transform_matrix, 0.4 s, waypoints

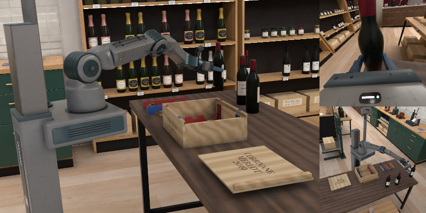R 913 270 958, 95 -5 -31, -5 -100 1, 59. Base. Camera -413 -1408 1306, 48 84 -25, 86 -50 -5
matrix: 0.315 -0.046 0.948 0.913 -0.008 -0.999 -0.045 0.270 0.949 0.007 -0.315 0.958; gripper: 0.059
base: 0.000 0.000 0.000

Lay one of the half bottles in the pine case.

matrix: 0.335 -0.075 0.939 0.903 -0.035 -0.997 -0.067 0.261 0.942 -0.011 -0.336 0.998; gripper: 0.048
